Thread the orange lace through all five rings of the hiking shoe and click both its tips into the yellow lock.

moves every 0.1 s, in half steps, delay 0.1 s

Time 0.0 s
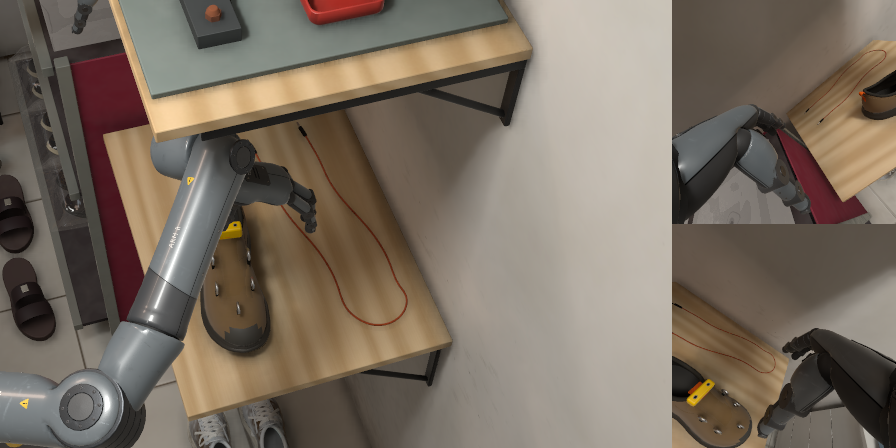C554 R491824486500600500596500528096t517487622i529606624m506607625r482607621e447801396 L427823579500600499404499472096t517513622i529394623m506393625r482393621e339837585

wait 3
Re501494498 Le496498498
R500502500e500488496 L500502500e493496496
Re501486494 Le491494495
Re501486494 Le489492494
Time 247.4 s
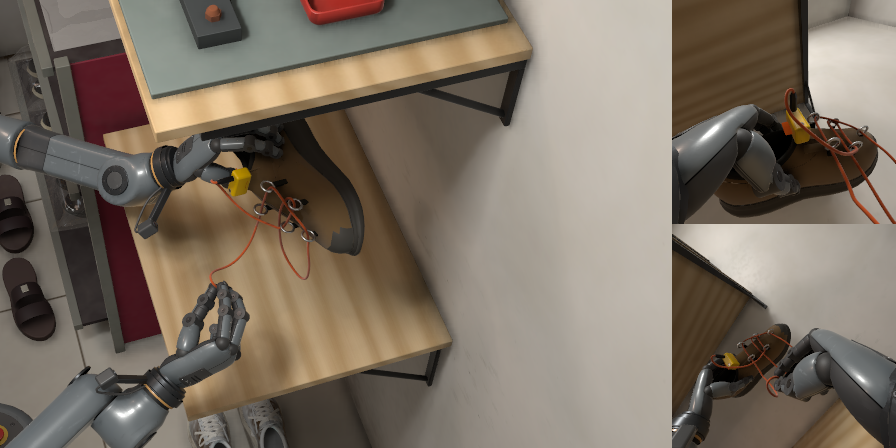C554 R476833459512472595589461477000t516539624i524555625m506556625r487542557e382850365 L492809498599514496485598490057t511493623i526423624m506418624r484414621e368848542

R492456504515496467500 L496498502499496497500
R493458507515496467500
R493456510516496468500 L496496499498498499500
R495458511516496468500 L496496499498498499500
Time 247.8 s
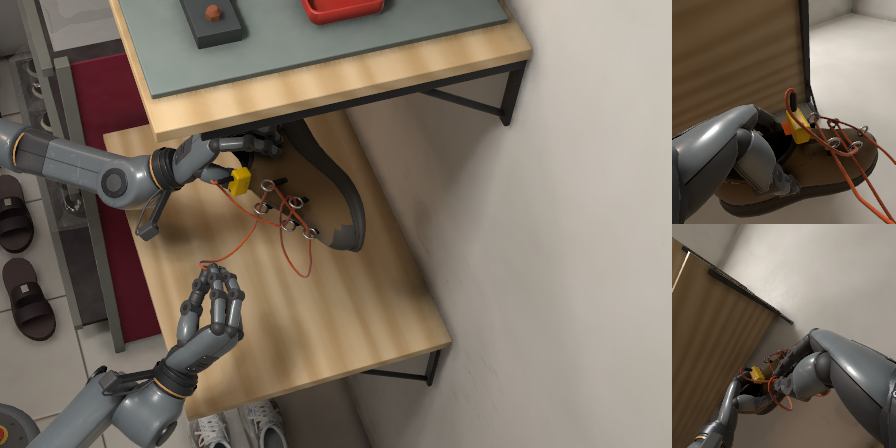C554 R474823461501459591578443474000t516539624i524555625m506556625r487542557e391849367 L492809499599514498486598489057t511493623i526423624m506418624r484414621e367849541

R495460511518496466500 L497498501499498497500
R495462516516494465500 L497498501499498497500
R497466519515494467500
R497468522516496468500 L497496501
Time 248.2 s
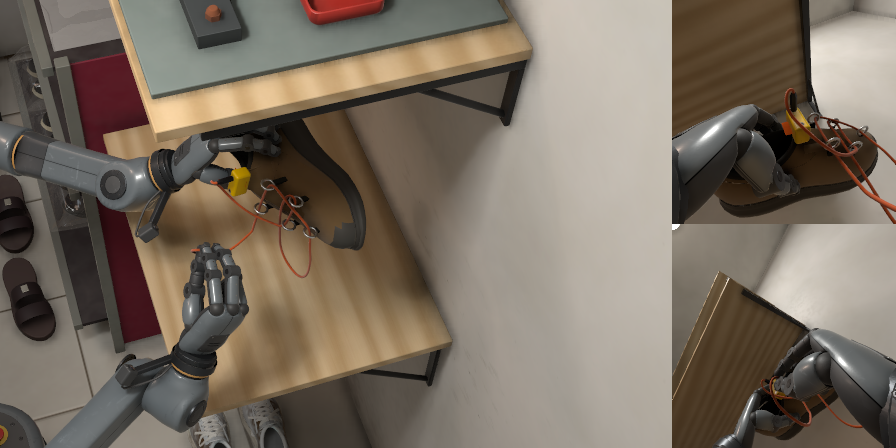C554 R473815464485451586562428469000t516539624i524555625m506556625r487542557e402849374 L491809499599514499486598489057t511493623i526423624m506418624r484414621e367849541

R497474527516496468500
R497476529515496467500 Lt510447484
R496480531514496468500
R497482529513496473500
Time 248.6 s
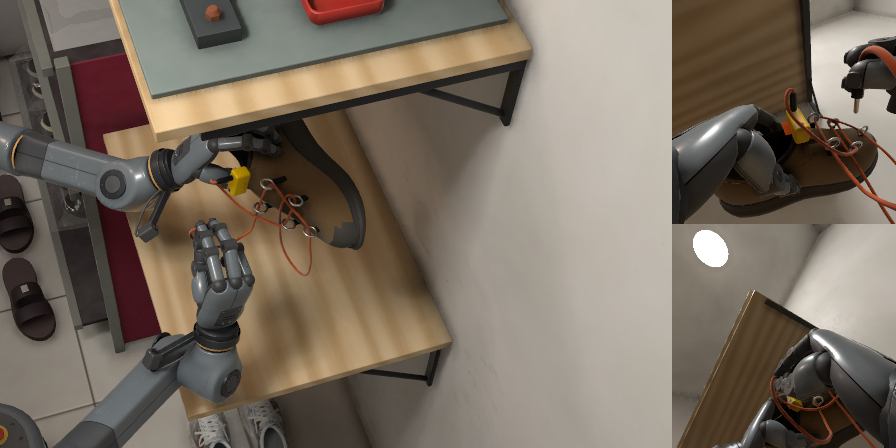C554 R472810470470447579545419462000t516539624i524555625m506556625r487542557e413848386 L491809499599514499486598489057t512493623i526423624m506418624r484414621e367849541

R497484529510496478500
R497486527505498484500
R497490522504498491500
R498492518
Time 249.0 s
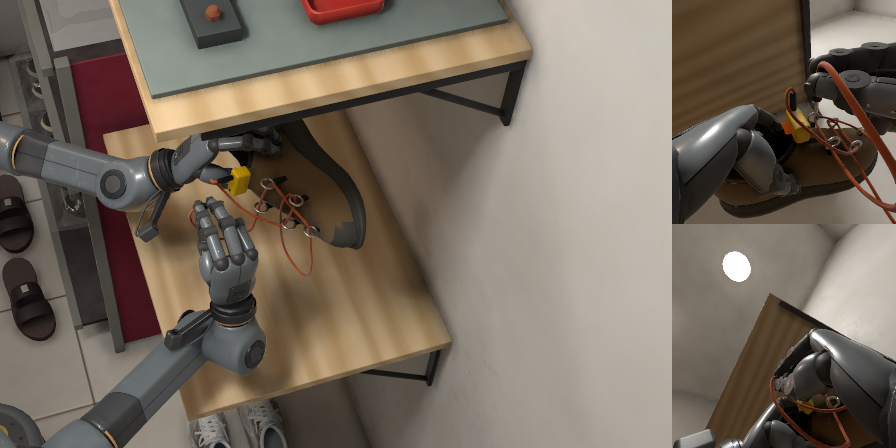C554 R471808476462447575535416458000t516539624i524555625m506556625r487542557e419846395 L491809499599514499486598489057t512493623i526422624m506418624r484414621e367849541

R498496511501500498500
R498498506
hold
hold
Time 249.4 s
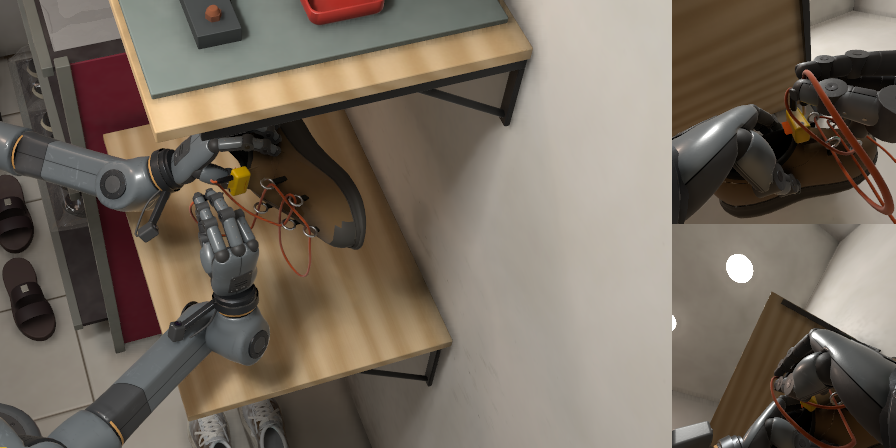C554 R471807477461446575534416458000t516539624i524555625m506556625r487542557e420846396 L491809499599514499486598489057t512493623i526422624m506418624r484414621e367849541

hold
hold
hold
hold
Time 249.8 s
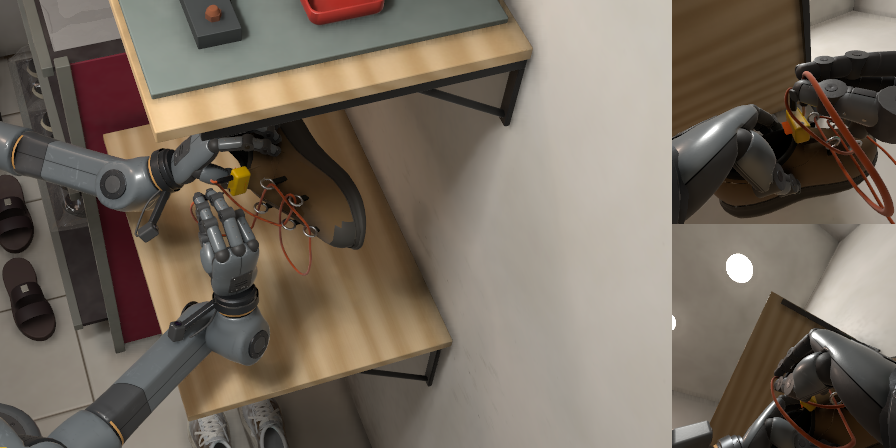C554 R471807477461446575535416458000t516539624i524555625m506556625r487542557e420846396 L491809499599514499486598489057t512493623i526422624m506418624r484414621e367849541

hold
hold
hold
hold
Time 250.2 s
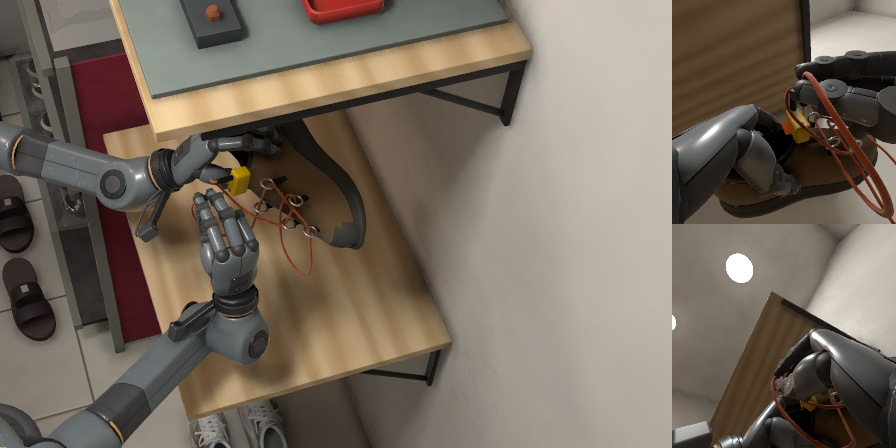C554 R471807477461446575535416458000t516539624i524555625m506556625r487542557e420846396 L491809499599514499486598489057t512493623i526422624m506418624r484414621e367849541

hold
R502500501501498498500
R505500503503494499500
R506500506503492499500
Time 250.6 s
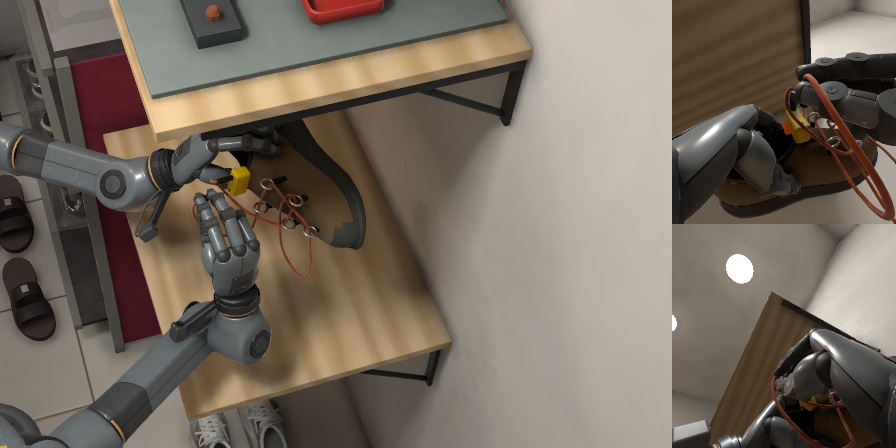C554 R472808477460446574535416458000t516539624i524555625m506556625r487542557e421845398 L491809499599514499486598489057t512493623i526422624m506418624r484414621e367849541

R507500507504494498500
R507500504
R505500503500498500500
R503500502
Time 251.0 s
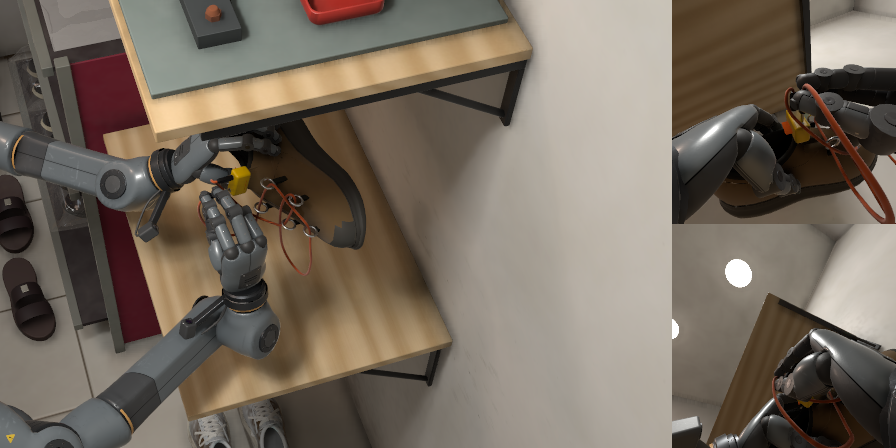C554 R474808479457445572536417458000t516539624i524555625m506556625r487542557e423844401 L491809499599514499486598489057t512493623i526422624m506418624r484414621e367849541

R501500503
hold
R500500500
hold
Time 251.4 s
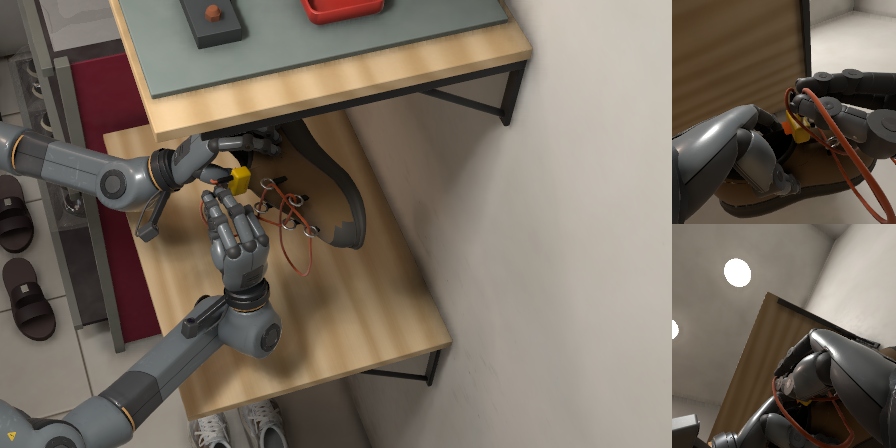C554 R474808479457445572536417458000t516539624i524555625m506556625r487542557e423844402 L491809499599514499486598489057t512493623i526422624m506418624r484414621e367849541

hold
hold
R503500502501500498500 Lt508447484
R507502504t506537480i498479490m500482490r500501500
